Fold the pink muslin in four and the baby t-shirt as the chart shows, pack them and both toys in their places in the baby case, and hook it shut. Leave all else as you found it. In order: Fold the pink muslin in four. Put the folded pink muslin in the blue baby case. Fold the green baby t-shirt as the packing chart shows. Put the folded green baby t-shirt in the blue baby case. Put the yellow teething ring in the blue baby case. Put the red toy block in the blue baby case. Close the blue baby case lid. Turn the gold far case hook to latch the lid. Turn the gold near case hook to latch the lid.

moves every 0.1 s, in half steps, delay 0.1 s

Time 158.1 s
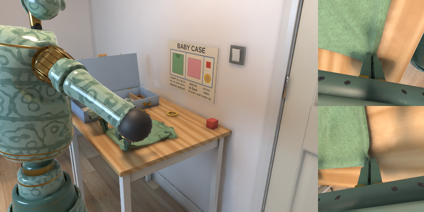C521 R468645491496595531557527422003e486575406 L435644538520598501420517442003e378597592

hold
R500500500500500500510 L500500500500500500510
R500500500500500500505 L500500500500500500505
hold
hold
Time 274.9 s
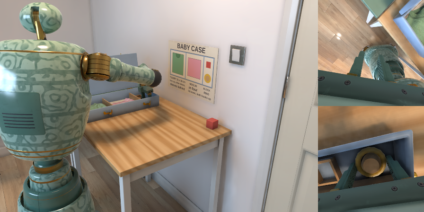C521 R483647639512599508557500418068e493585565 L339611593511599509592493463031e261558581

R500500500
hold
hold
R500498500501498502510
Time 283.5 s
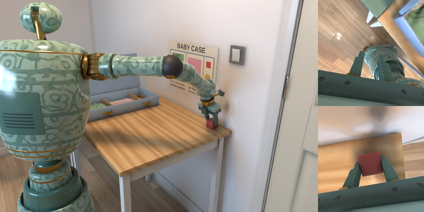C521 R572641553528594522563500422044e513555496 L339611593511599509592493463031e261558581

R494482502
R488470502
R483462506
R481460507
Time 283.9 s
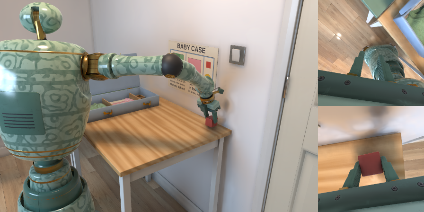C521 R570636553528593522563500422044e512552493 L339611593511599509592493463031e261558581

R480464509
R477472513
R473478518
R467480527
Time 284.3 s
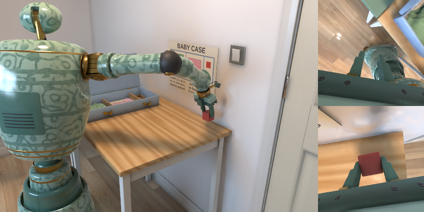C521 R566631556528594522563500422044e511550491 L339611593511599509592493463031e261558581

R461480533
R455480540500502500500
R449482546e503504508
R444482552
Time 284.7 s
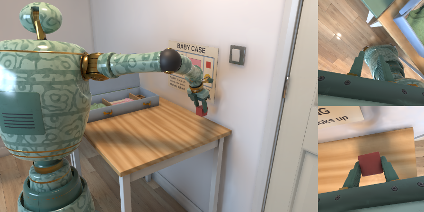C521 R556626564528593522562500422044e512549492 L339611593511599509592493463031e261558581

R443484555500502500500
R442484557
R439486560500502500500
R438488563
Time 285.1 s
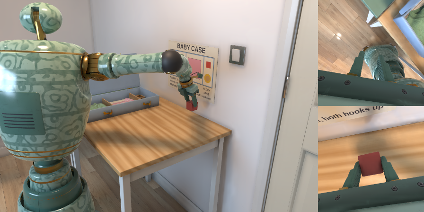C521 R544623576528593521561500421044e513551498 L339611593511599509592493463031e261558581

R440490562500502500500
R441492560
R441492560
R443494559503502501500
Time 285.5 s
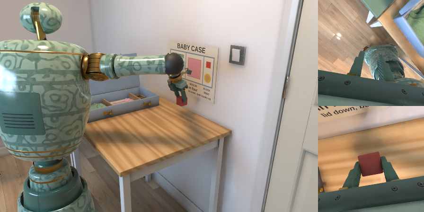C521 R532622589529594521560499420044e516555507 L339611593511599509592493463031e261558581

R441496562
R442496563
R440496564500502500500
R437496567
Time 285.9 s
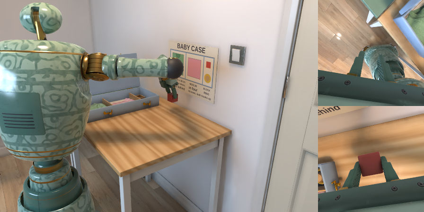C521 R519621602528594521559500419044e516563520 L339611593511599509592493463031e261558581

R435496568
R436494570e484526580
R436496570500502500500e478520587
R436496570
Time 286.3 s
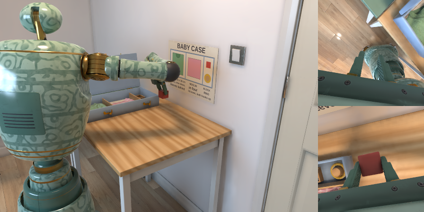C521 R506621617529594521558500418044e512569538 L339611593511599509592493463031e261558581

R437498567
R439496567
R443496565502500499500e464496577
R445498565e463484573
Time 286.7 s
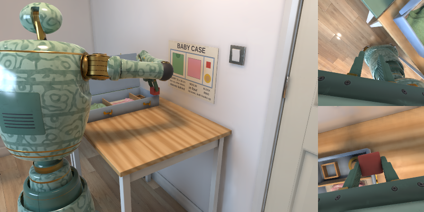C521 R493621631529594520557500418044e505571554 L339611593511599509592493463031e261558581

R448498561e459478570
R449500559500500500500e455482565
R452502560e452484562
R452508560e448490561
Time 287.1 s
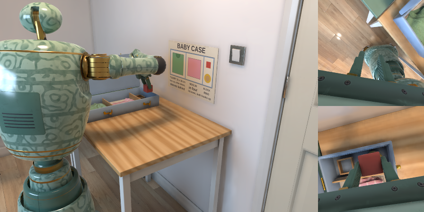C521 R482621644529594520557500418044e496567568 L339611593511599509592493463031e261558581

R455510557502500499500e448498555
R471508536
hold
hold
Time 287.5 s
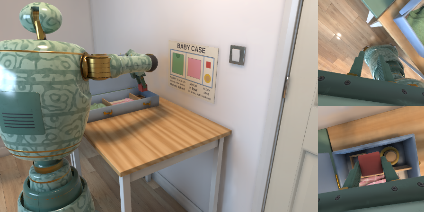C521 R476623653529593520557500418044e488567575 L339611593511599509592493463031e261558581

hold
hold
hold
R497500503
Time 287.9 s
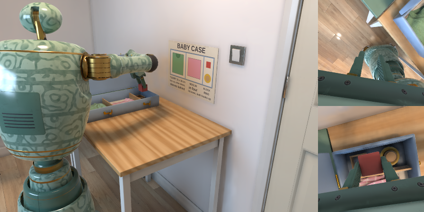C521 R476623652529593521557500418044e489567575 L339611593511599509592493463031e261558581

R493504509e488494513
R485508518e481492518
R480512522e474498522
R477514525
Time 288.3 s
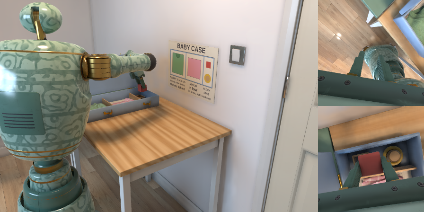C521 R474625656529593520557500418044e485566578 L339611593511599509592493463031e261558581

R478516527
R480516522
R485516516
R491516512
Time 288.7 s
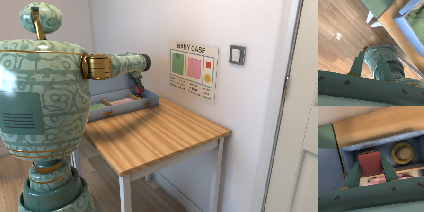C521 R470629661529593520557500418044e479569582 L339611593511599509592493463031e261558581

R495516508
R495516504
R496518501
R498518501
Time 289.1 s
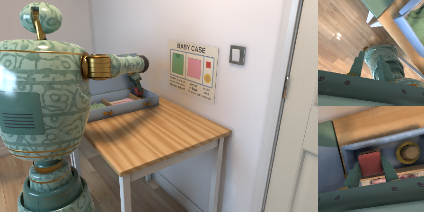C521 R469632662529593520557500418044e477570583 L339611593511599509592493463031e261558581

R499514503
R499510503
R498506501
hold
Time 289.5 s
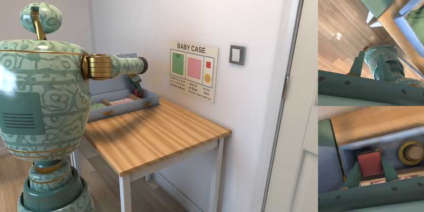C521 R468635662529593520557500418044e475572584 L339611593511599509592493463031e261558581

R499500498
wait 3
R499500498
R501502497
R501506497
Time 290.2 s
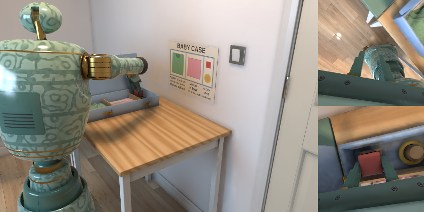C521 R468636662529593521557500418044e475573584 L339611593511599509592493463031e261558581

R499508498
R499510498
R499508498
R500506500
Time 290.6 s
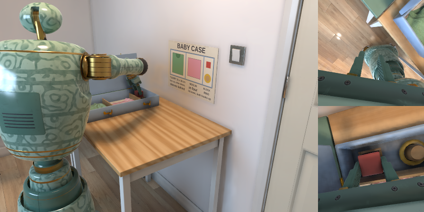C521 R468638662529593521557500418044e475574584 L339611593511599509592493463031e261558581

R500504500
hold
hold
hold
R499502498
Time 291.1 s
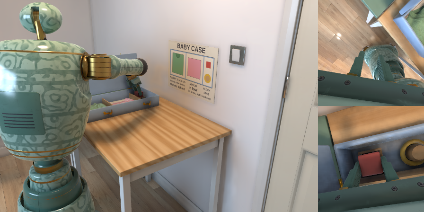C521 R468639662529593521557500418044e475574584 L339611593511599509592493463031e261558581

R499506498
R499508498
R500506500
hold
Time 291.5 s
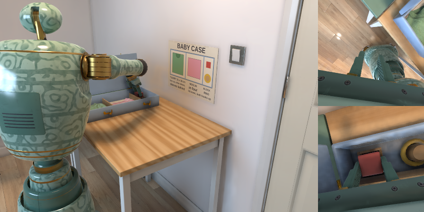C521 R468641662529593521557500418044e474575584 L339611593511599509592493463031e261558581

hold
R499498498
hold
R501500497500500500510
hold
R500500500
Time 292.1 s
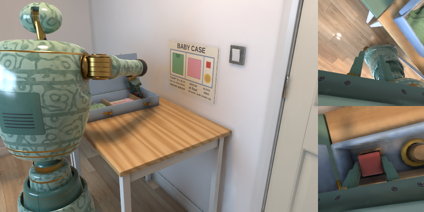C521 R468641662529593521557500418054e474575584 L339611593511599509592493463031e261558581

R500500500
hold
hold
R499496498
R499490498
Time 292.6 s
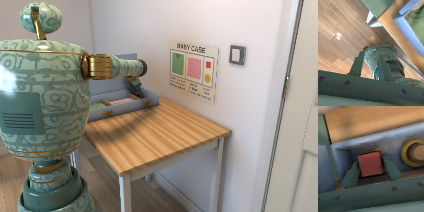C521 R468641662529593521557500418054e474575584 L339611593511599509592493463031e261558581

R499482496500500500503
R497470492
R498462490
R497456491
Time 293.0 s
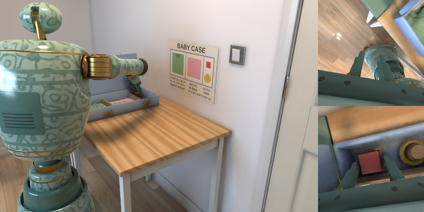C521 R468637661529593521557500418057e477572583 L339611593511599509592493463031e261558581

R496454489
R495456485498498501500
R496458482498496501504
R497458480499492503500
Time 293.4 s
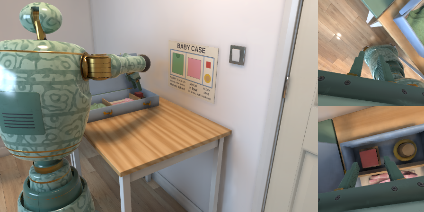C521 R467628659529594520558500419057e480567582 L339611593511599509592493463031e261558581

R496460478499488503500
R498474484
R497490492498496501500
hold
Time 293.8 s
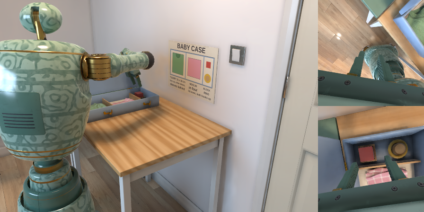C521 R467621655526594522563500422061e484564579 L339611593511599509592493463031e261558581

hold
hold
hold
R496482489499492503500
R493464479497486503504
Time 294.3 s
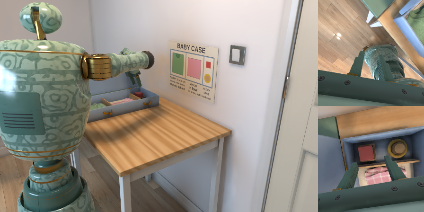C521 R466621655526594521563500423061e485564579 L339611593511599509592493463031e261558581

R489454476498482505500
R486458478498480505504
R483460483497478503500
R483460487496478501500
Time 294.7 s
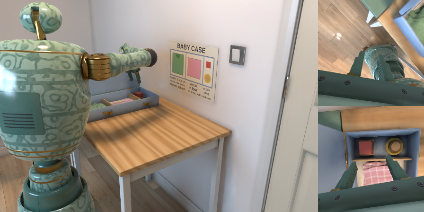C521 R464612651520595523573501432067e489559576 L339611593511599509592493463031e261558581

R481458488496478499500
R481460488496476499504
R479462489496474499500
R479460489496472499500
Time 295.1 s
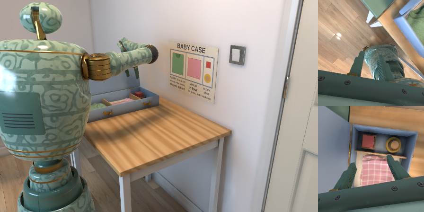C521 R460604649516596523584499446071e489554575 L339611593511599509592493463031e261558581

R478460487496470499500
R478462487496468501504
R476462487496468501500
R474462488496468499500
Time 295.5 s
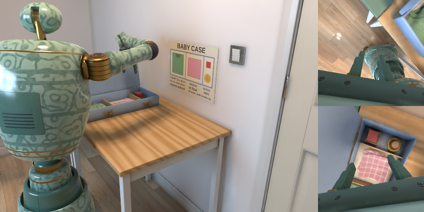C521 R455596646510597523594498466075e489550574 L339611593511599509592493463031e261558581

R474462488496470499500
R474464488496470499503
R474464488494470500500
R475464490496470499500
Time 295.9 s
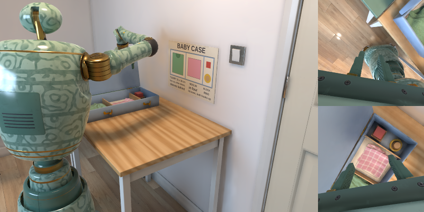C521 R449588644506597522599497488078e488545575 L339611593511599509592493463031e261558581

R475464490496470501500
R473464489496472501503
R469462492496472501500
R464460496498472501500
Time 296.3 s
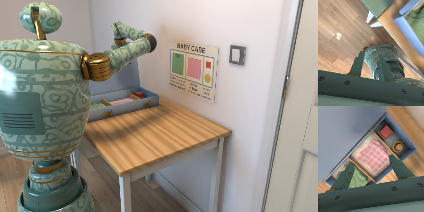C521 R444581642501598520600498509081e486540575 L339611593511599509592493463031e261558581

R458458500498472501500
R451456507498472501500
R447458513498472501500
R445460518498474501503
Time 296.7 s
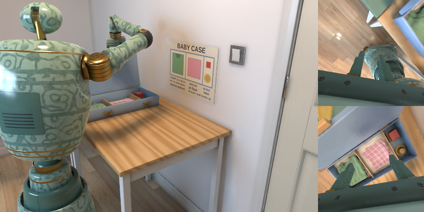C521 R435572643496598518596499529081e478535579 L339611593511599509592493463031e261558581

R445464520498476501500
R450468520499478503500
R456478518501480502500
R461486521500484500500
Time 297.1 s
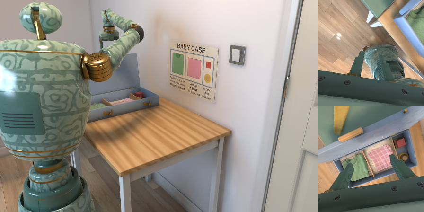C521 R424565647492598515589500545084e467531583 L339611593511599509592493463031e261558581

R465494521500488500500
R470498522500490500500
R474504522500492500500
R474506522498494501500
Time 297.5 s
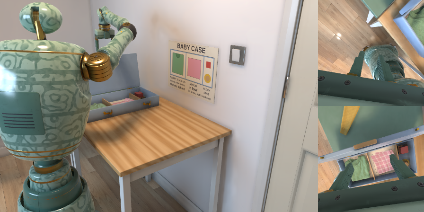C521 R418564651491599514585500552084e460530585 L339611593511599509592493463031e261558581

R475506520498494501500
R476506517499494498500
R484504514
R491502510502498499500
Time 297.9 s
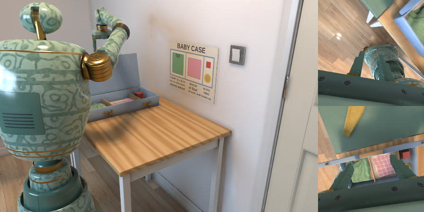C521 R412566656491599512582500557084e449531588 L339611593511599509592493463031e261558581

R497500503
hold
R499498498
hold
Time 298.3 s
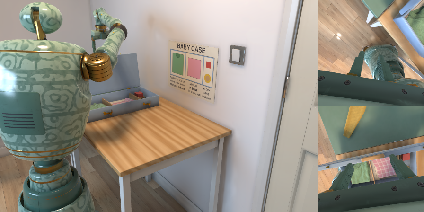C521 R411566657491599513582500557084e449531588 L339611593511599509592493463031e261558581

hold
R502502499
R503504501
R503508503498500501500
R504510505498500501497
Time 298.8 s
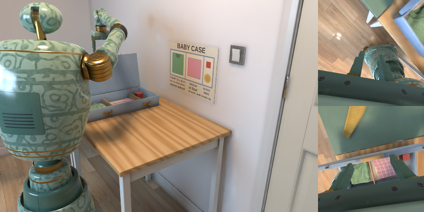C521 R411567657491599513582500557084e449531588 L339611593511599509592493463031e261558581

R503512503
R505512502499500498500
R503512501
R500512500499500498496
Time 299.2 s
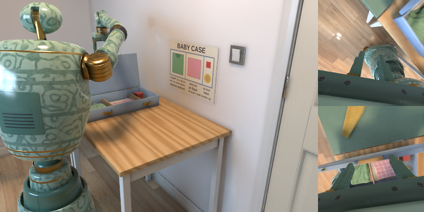C521 R412570658491599512582500557081e448533589 L339611593511599509592493463031e261558581

R498512501
R500512500500500500497
R498508501
R500506500
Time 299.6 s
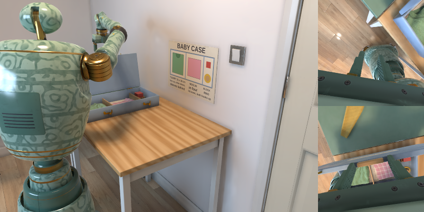C521 R412573659492599512582500557074e449534590 L339611593511599509592493463031e261558581

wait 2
R499498498
hold
R499498498500500500495
hold
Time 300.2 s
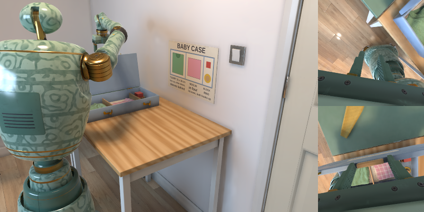C521 R412573659492599512582500557074e449534590 L339611593511599509592493463031e261558581

R499498498500500500495
hold
R500500500500500500495
R502500499
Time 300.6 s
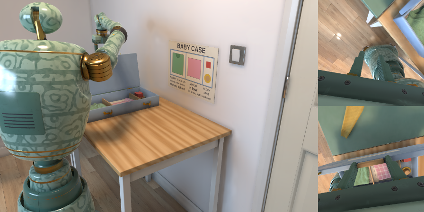C521 R412573658491599511582500557060e449534590 L339611593511599509592493463031e261558581

R502500499500500500495
hold
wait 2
R506498494503500501500
R512496485
